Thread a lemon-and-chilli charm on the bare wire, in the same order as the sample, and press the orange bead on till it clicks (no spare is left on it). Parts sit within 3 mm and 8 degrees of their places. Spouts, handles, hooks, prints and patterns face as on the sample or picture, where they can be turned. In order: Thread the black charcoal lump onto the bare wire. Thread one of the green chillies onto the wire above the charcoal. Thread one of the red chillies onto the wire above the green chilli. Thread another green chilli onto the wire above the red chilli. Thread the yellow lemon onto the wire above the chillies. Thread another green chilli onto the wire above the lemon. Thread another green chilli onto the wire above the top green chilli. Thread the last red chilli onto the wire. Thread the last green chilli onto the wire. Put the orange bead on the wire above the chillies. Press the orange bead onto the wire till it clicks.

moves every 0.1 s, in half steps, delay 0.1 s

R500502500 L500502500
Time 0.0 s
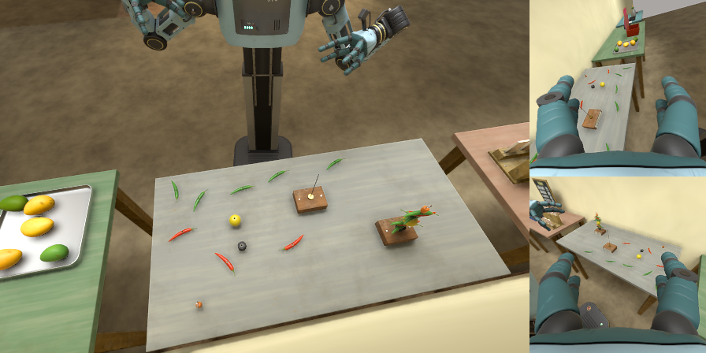C559 R424593444564538434428502431112t519434631i519566631m481566631r481434631e386643510 L555617427415528456463527589112t519566631i519434631m481434631r481566631e592660499

B502503498
B508510494
B516521488
B523531482
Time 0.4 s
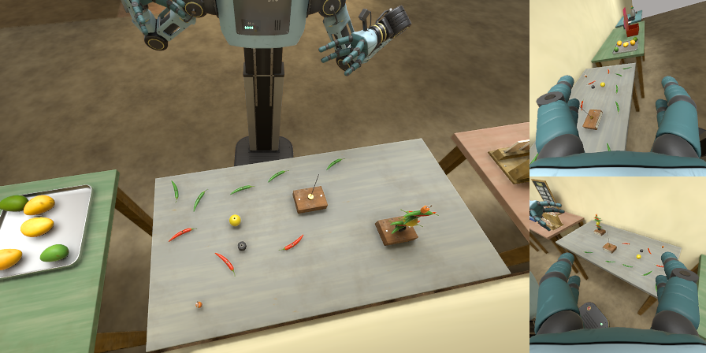C559 R427593443563538432426502432112t519434631i519566631m481566631r481434631e390643509 L557616423414529458465527590112t519566631i519434631m481434631r481566631e596660494

L510506494 B530539477
B535546474
B539550471
B541552469
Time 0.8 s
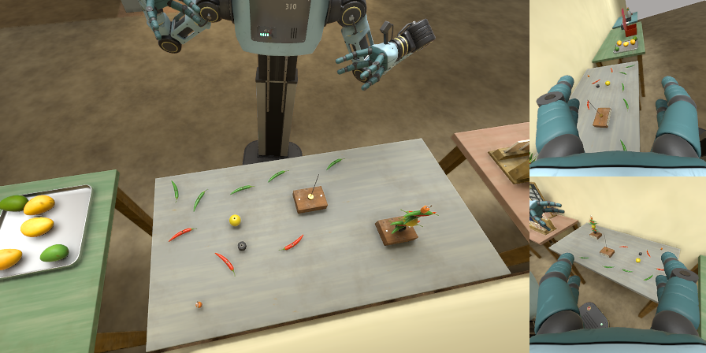C559 R440593434558538428422502438112t519434631i519566631m481566631r481434631e408643502 L569617405411528464471527592112t519566631i519434631m481434631r481566631e612660473

R502502499 B541552469
B539550471
B535545473
B530538477
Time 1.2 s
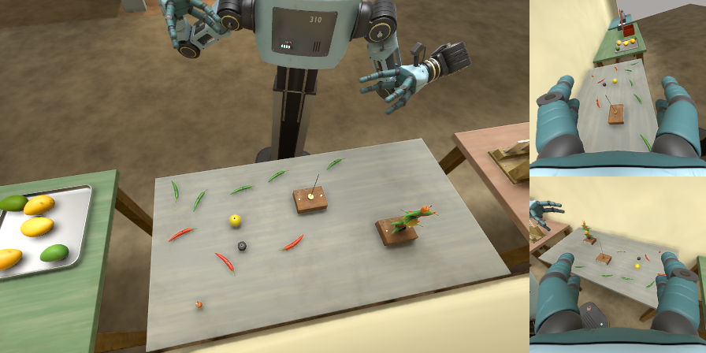C559 R455593422552538424417502444112t519434631i519566631m481566631r481434631e428643494 L581617382408528472479527594112t519566631i519434631m481434631r481566631e629660447

B523530482
B516521488
B508511494
hold
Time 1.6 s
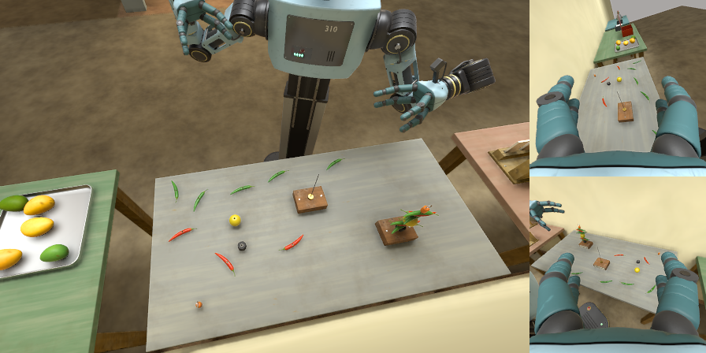C559 R461593416549538422415502448112t519434631i519566631m481566631r481434631e437643489 L585617372407528476483527595112t519566631i519434631m481434631r481566631e636660434

hold
hold
hold
hold
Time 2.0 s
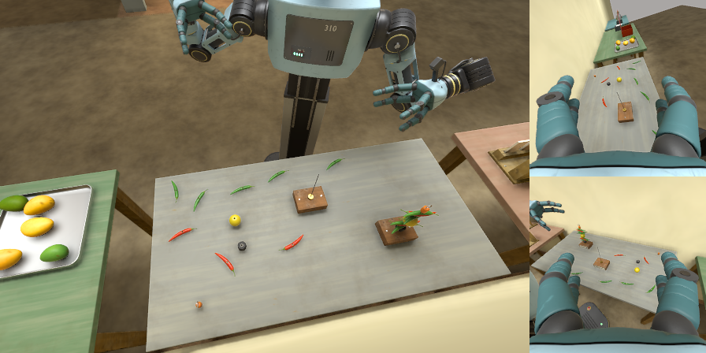C559 R460593417549538422415502448112t519434631i519566631m481566631r481434631e437643489 L584617373407528475483527595112t519566631i519434631m481434631r481566631e636660434

R502504499 L502504499
R501514502e500512500 L501514502e500512500
R499530503e500528500 L499530503e500528500
R500548500e502546499 L500548500e498544501
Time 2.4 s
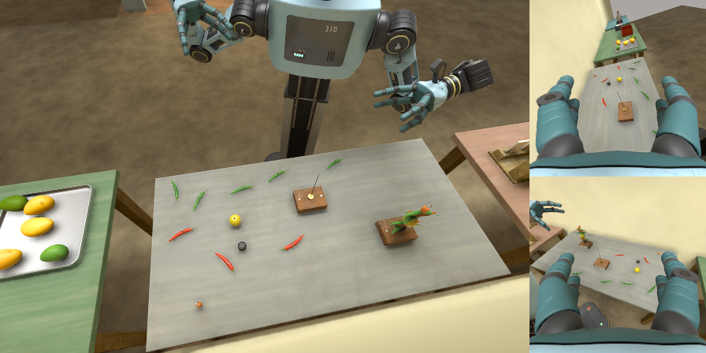C559 R461595417549538422415502448112t519434631i519566631m481566631r481434631e437645489 L584619373407528475483527595112t519566631i519434631m481434631r481566631e636662435

R500562500e509558501 L500562500e494554507
R500562500e507560501 L500562500e496554506
R501558502e505556502 L501558502e498554505
R501554502e500550500 L501552502e500550500
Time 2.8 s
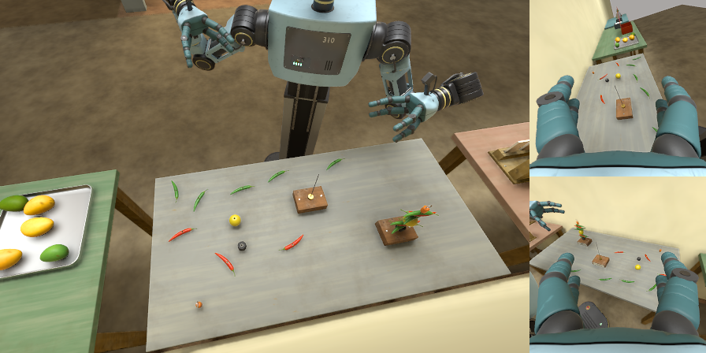C559 R461605417549538421415502448112t519434631i519566631m481566631r481434631e438655489 L584629373407528475483527595112t519566631i519434631m481434631r481566631e635672436

R500552500e498548501 L500552500e502550499
R500550500e496548500 L500550500e503550497
R500542500e488540498 L500542500e507548491
Re488526498 L500526500e507534491
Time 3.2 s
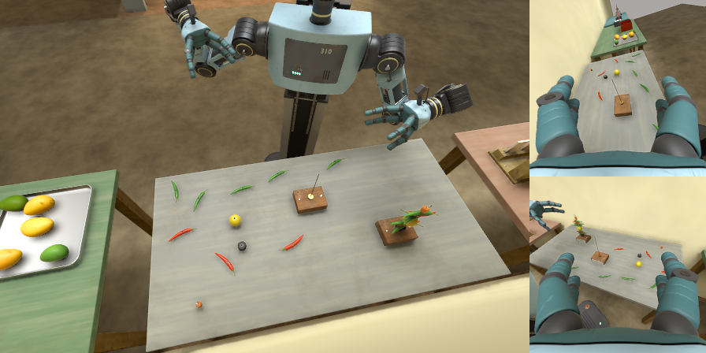C559 R461614417549538422415502448112t519434631i519566631m481566631r481434631e438663489 L584637373407528475483527595112t519566631i519434631m481434631r481566631e635680435

hold
hold
L501504502
R501504502
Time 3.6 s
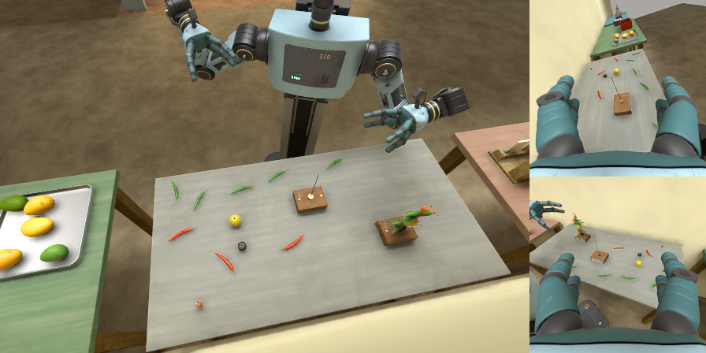C559 R461615417549538422415502448112t519434631i519566631m481566631r481434631e437665489 L584638373407528475483527595112t519566631i519434631m481434631r481566631e636682434

hold
hold
Re497508482
Re493516462
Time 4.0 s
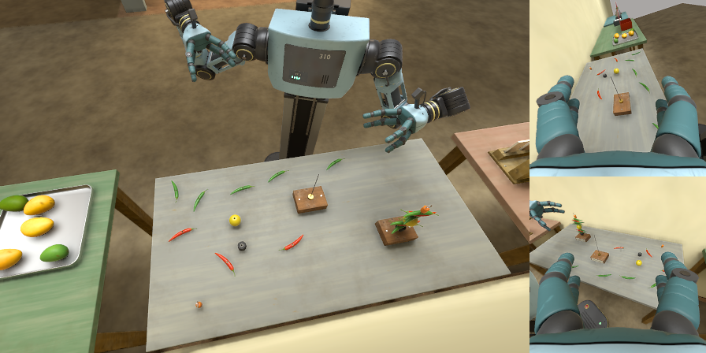C559 R461615417549538422415502448112t519434631i519566631m481566631r481434631e437665489 L584639373407528475483527595112t519566631i519434631m481434631r481566631e636682434

Re492520443
Re491520435
R500508489500496500500t500512500i500488500m500488500r500512500e495516446
R501518470503492501500e495508467
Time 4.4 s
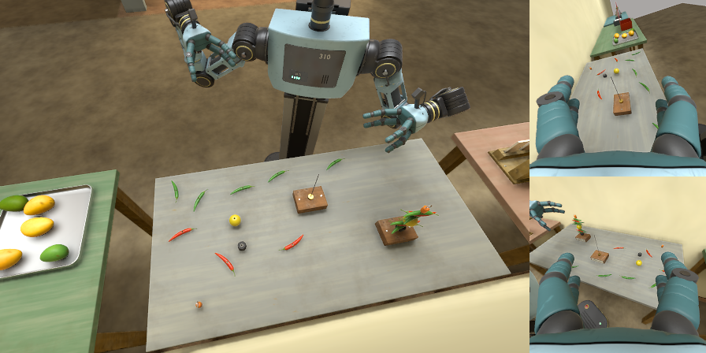C559 R460615417549538422415502447111t519437632i519564632m481564632r481436632e435669479 L584639373407528475483527595112t519566631i519434631m481434631r481566631e636682435

R498532442503484503500t500511500i500489500m500489500r500511500
R499548416504478505500t500510499i500490499m500490499r500510499
R500562399504476505500t500511500i500490500m500490500r500510500
R503570389501478504500t500511500i500489500m500489500r500511500e494498485
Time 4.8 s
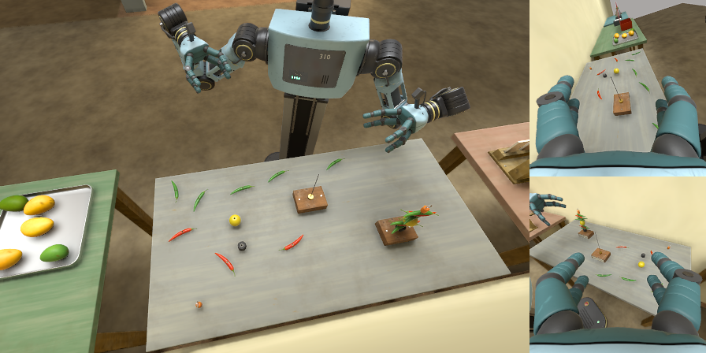C559 R461622404558541429422502437081t519452631i519549631m481549631r481451631e434668476 L584639373407528475483527595112t519566631i519434631m481434631r481566631e636682434

R506576387501484504500t500512500i500489500m500489500r500511500e494498479
R511578388501492504500t500510500i500489500m500489500r500511500
R513578389501498504500t500505500i500491500m500491500r500509500
R517580392501502504500t500503500i500496500m500496500r500504500
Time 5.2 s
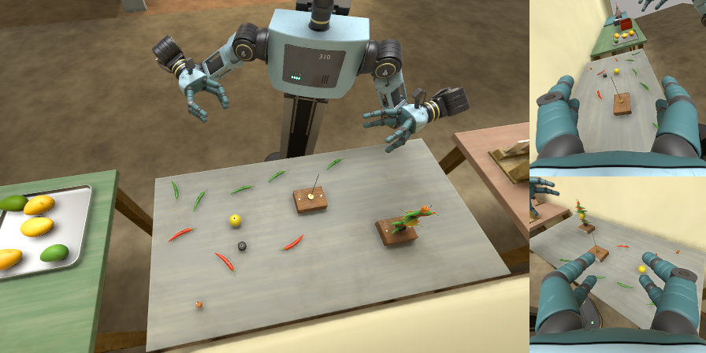C559 R462635384563543435427502431057t519464631i519537631m481537631r481463631e432667473 L584639373407528475483527595112t519566631i519434631m481434631r481566631e636682435

R517580394501506504500t500502500
R519582393501508504500t500506499i500493499m500493499r500507499
R520582395502510506500t500502499i500496499m500496499r500504499
R520582395502512506500t500499500i500499500m500499500r500501500
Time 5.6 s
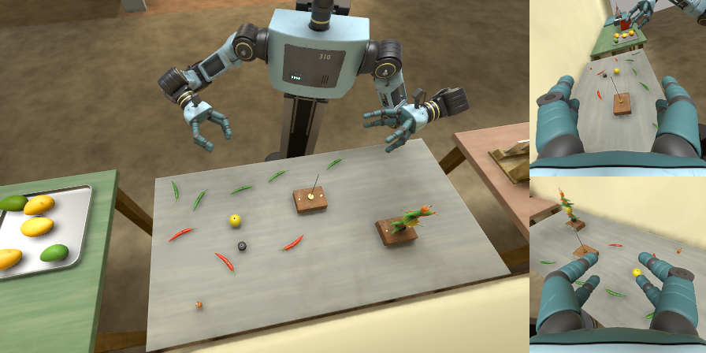C559 R465649365560545434426501433048t519468631i519532631m481532631r481468631e430664466 L584639373407528475483527595112t519566631i519434631m481434631r481566631e636682435

R521584397502514506500
R523584398501516504500
R525584397503516503500
R526584399503516503500
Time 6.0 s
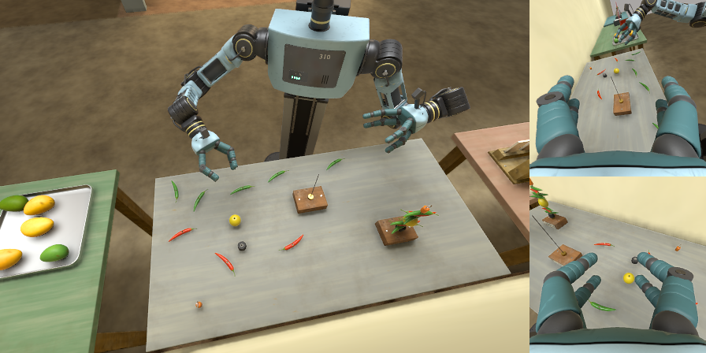C559 R470665345553548430420501440052t519466631i519534631m481534631r481466631e431666455 L584639373407528475483527595112t519566631i519434631m481434631r481566631e636682435

R526584399503516503500
R527586401504518505500
R527586401504518505500
R529586402504518505500
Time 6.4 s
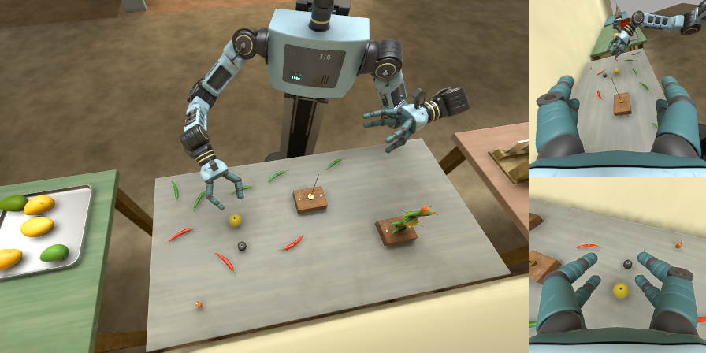C559 R474679327545552427415501448052t519466631i519534631m481534631r481466631e439671442 L584639372407528475483527595112t519566631i519434631m481434631r481566631e636682434

R528588404506518504500
R529586411507518506500
R526578425507514506500
R521560444504510505500
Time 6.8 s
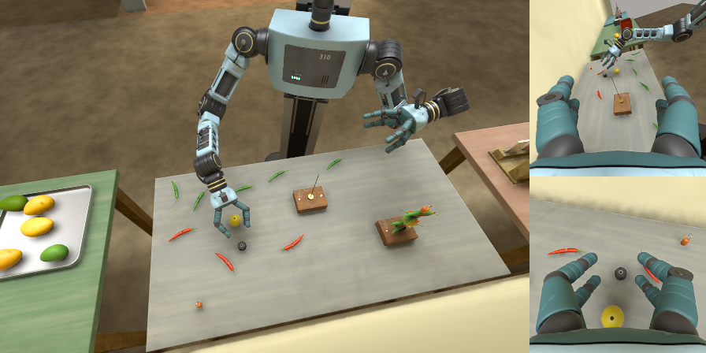C559 R478692313538555426411501455052t519466631i519534631m481534631r481466631e450673429 L584639372407528475483527595112t519566631i519434631m481434631r481566631e636682435

R513540467503506503500
R505522485
hold
hold
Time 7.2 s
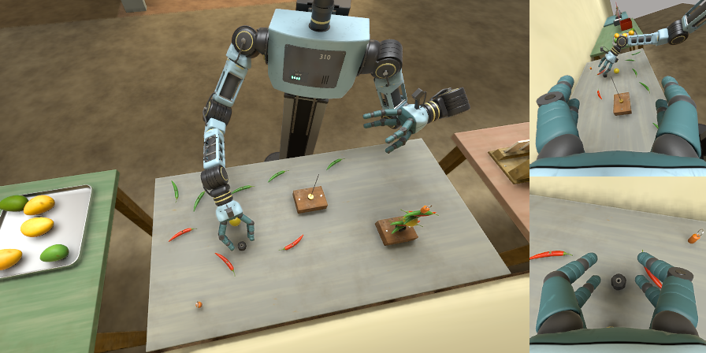C559 R479697308536557426410500457052t519466631i519534631m481534631r481466631e454672425 L584639372407528475483527595112t519566631i519434631m481434631r481566631e636682435

R501502502500502500500
hold
hold
hold
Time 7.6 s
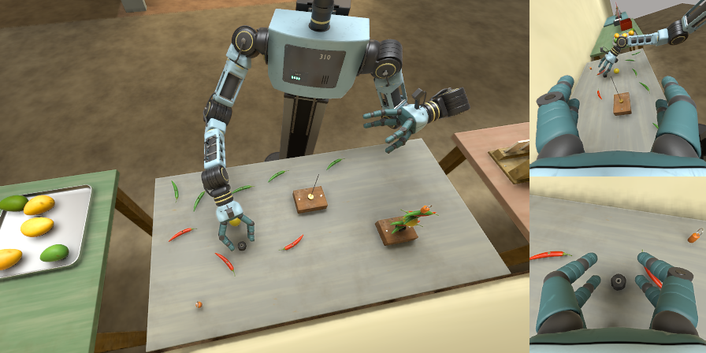C559 R480697308535557426409500458052t519466631i519534631m481534631r481466631e454672425 L584639372407528475483527595112t519566631i519434631m481434631r481566631e636682435

hold
R499500503
R498502505
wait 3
R501514497i500499500m500499500r500501500
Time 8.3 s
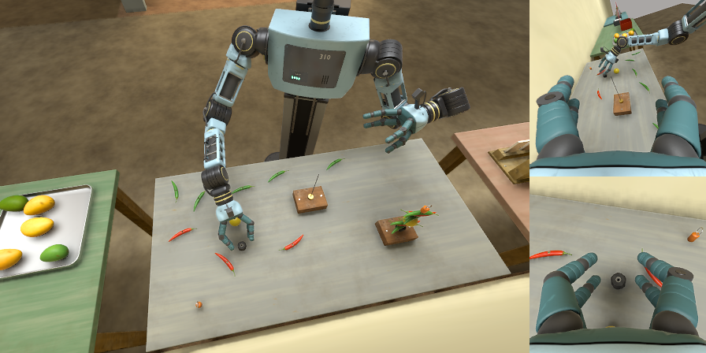C559 R479698309535557426409500458052t519466631i519534631m481534631r481466631e454673426 L584639372407528475483527595112t519566631i519434631m481434631r481566631e636682435

R500528496t500504499i500494499m500494499r500506499
R503540492t500503500i500498500m500498500r500502500
R503542492t500504500i500494499m500494499r500506499
R504536494t500500501i500501500m500501500r500499500
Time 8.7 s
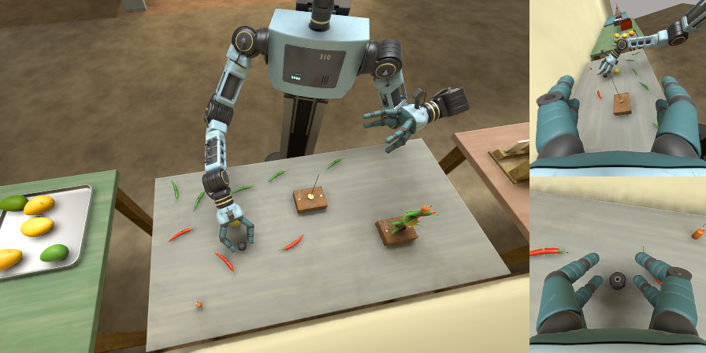C559 R480704307535557426410500457044t519469631i519530631m481530631r481470631e456673424 L584639372407528475483527595112t519566631i519434631m481434631r481566631e636682435

R501528497498500501500
Rt500499500
hold
hold
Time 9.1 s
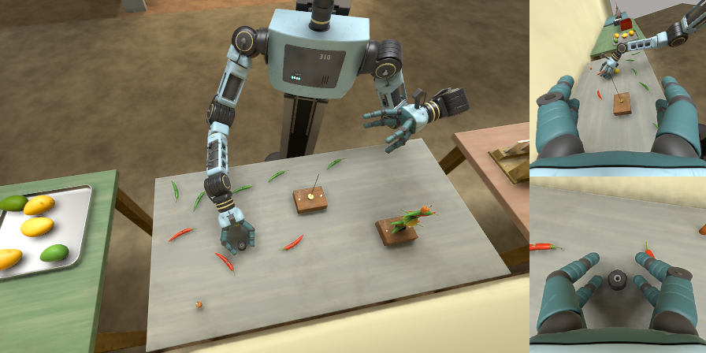C559 R480706307535556425410500457047t519468631i519531631m481531631r481469631e457674424 L584639372407528475483527595112t519566631i519434631m481434631r481566631e636682435

Rm500496500r500504500
Rm500498501r500502501
Rm500498501r500502501
Rm500498501r500502501
hold
Rm500498501r500502501
Rm500497501r500503501
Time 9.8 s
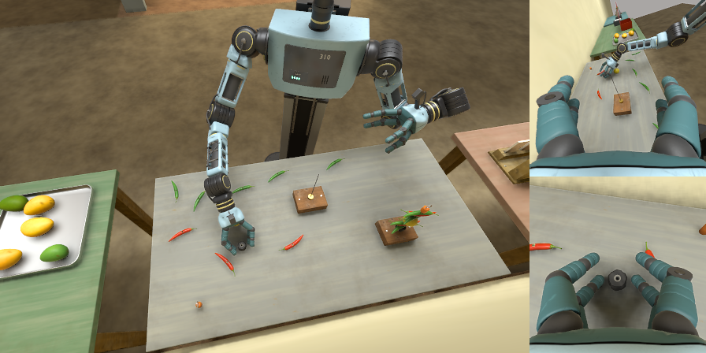C559 R480706307535556425410500457047t519468631i519531631m481526633r481474633e457674424 L584639372407528475483527595112t519566631i519434631m481434631r481566631e636682435

Rm500497500
Rm500496500r500504500
Rm500496500r500505500
Rm500496500
Rm500496500r500505500
Rm500496500r500505499
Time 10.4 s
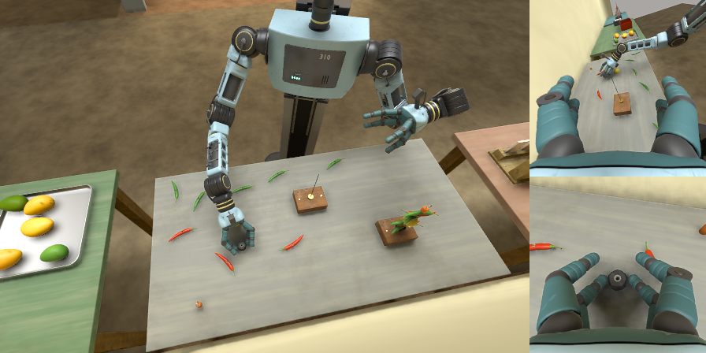C559 R480706307535556425410500457047t519468631i519531631m481522632r481478633e457674424 L584639372407528475483527595112t519566631i519434631m481434631r481566631e636682435

R501498502m500495499r500505499
R505486507r500506499
R512468514
R526446533
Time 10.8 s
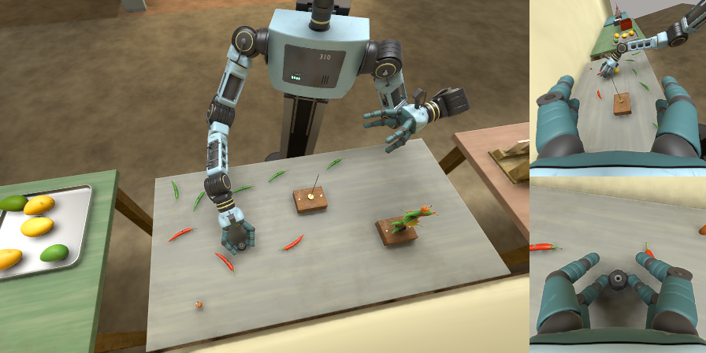C559 R481704307535556425409500457047t519468631i519531631m481522633r481480633e456674425 L584639372407528475483527595112t519566631i519434631m481434631r481566631e636682435

R542430550
R554420564m500495499
R562418574
R566420579
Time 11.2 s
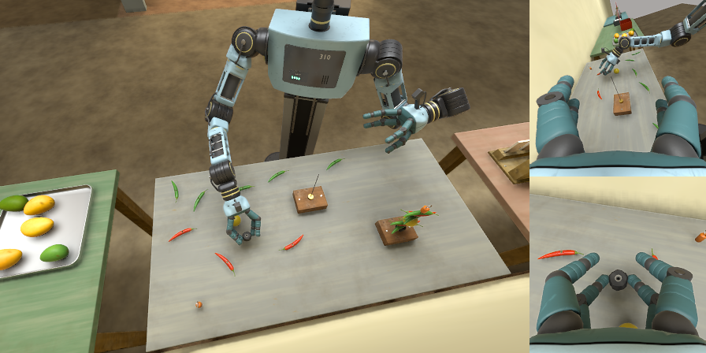C559 R488693315535556425409499458047t519468631i519531631m481522633r481480633e454676431 L584639372407528475483527595112t519566631i519434631m481434631r481566631e636682434

R569424580
R570426582
R570428582
R571428584
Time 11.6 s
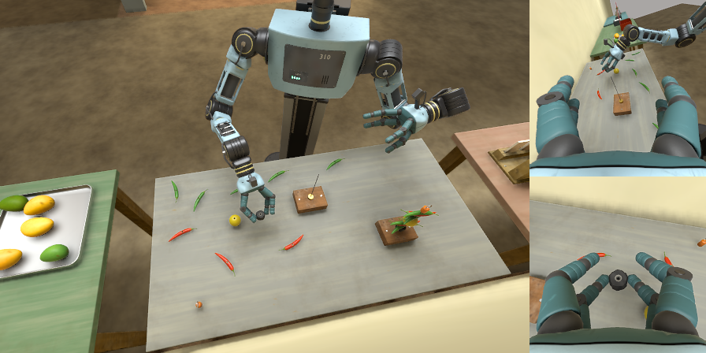C559 R499679329534556425409499458047t519468631i519531631m481522633r481480633e454679436 L584639372407528475483527595112t519566631i519434631m481434631r481566631e636682434

R572428583e512504497
R572428583e514502488
R572428583
R573432585
